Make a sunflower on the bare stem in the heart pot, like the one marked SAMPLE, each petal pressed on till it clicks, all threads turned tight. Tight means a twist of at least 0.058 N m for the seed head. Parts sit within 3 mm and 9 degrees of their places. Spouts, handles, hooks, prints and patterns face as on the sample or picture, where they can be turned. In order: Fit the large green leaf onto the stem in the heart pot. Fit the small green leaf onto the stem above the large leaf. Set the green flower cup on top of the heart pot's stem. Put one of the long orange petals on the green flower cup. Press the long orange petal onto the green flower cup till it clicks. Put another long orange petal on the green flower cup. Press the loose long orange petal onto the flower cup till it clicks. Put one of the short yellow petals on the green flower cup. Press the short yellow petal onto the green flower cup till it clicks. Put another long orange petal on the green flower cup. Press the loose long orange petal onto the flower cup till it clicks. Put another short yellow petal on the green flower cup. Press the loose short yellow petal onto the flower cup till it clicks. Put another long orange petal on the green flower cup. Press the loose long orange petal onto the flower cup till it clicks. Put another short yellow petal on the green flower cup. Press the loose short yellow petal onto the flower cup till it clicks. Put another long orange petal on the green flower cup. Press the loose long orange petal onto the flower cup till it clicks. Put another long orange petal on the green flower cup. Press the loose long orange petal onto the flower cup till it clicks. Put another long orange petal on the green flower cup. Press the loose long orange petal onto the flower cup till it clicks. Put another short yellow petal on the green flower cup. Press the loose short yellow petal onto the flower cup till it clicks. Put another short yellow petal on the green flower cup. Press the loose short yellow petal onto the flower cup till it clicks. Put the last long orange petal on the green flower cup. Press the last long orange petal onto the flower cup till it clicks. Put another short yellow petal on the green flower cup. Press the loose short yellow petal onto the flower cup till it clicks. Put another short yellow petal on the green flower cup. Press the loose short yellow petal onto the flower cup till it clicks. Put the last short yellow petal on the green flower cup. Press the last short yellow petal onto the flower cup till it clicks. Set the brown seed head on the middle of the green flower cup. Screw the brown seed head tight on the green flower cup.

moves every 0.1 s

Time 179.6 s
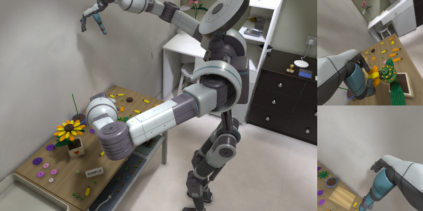C540 R402663618499600500405499531119t521486652i530630654m506630655e518654666 L426768541489599506486505401014t524466633i526418636m509446593e460682410

L507490491493507498500
L509496488491511497500
L510499486490512495500
L510501486490511495500
L508503490492508497500
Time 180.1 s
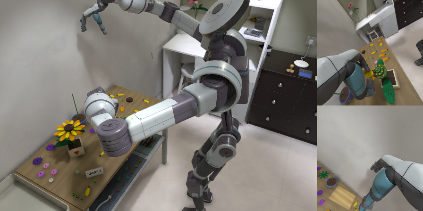C540 R402663618499600500405499531119t521486652i530630654m506630655e518654666 L431765534494600493469491405014t524466633i526418636m509446593e459680412

L504507494495505498500
L502509498e496500506
L501510501
L501509502
L500508501
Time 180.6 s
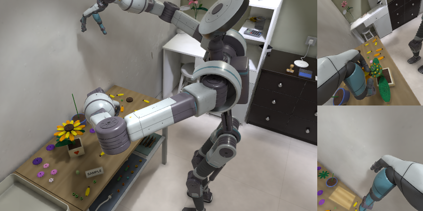C540 R402663618499600500405499531119t521486652i530630654m506630655e518654666 L433769533496599489464488407013t524466633i526419634m509446593e457680415

L500508500
L500507499499500500500
Li499497502
Li499496503
hold
